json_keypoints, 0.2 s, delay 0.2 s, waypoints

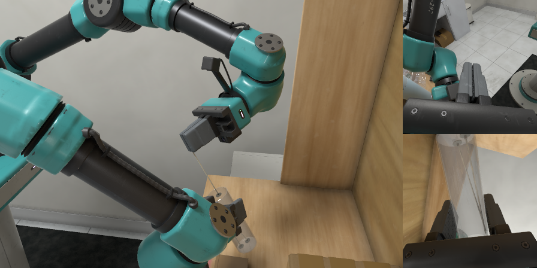R 731 -107 146, 33 90 -29, -88 17 -45, 43. L 661 -107 299, -57 -78 -28, -69 63 -35, 1. Camera 790 -649 623, -18 85 -49, 98 20 0
{"right": {"points": [691.5, -215.5, 180.8, 758.2, -112.9, 160.3, 702.9, -102.0, 131.9]}, "left": {"points": [728.8, -14.1, 331.8, 653.6, -100.6, 295.0, 668.0, -113.7, 302.2]}}

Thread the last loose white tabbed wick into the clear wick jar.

{"right": {"points": [690.5, -214.9, 180.5, 754.2, -112.2, 158.0, 707.8, -102.4, 134.0]}, "left": {"points": [753.4, -13.1, 284.0, 678.4, -99.9, 247.2, 692.3, -112.5, 254.3]}}
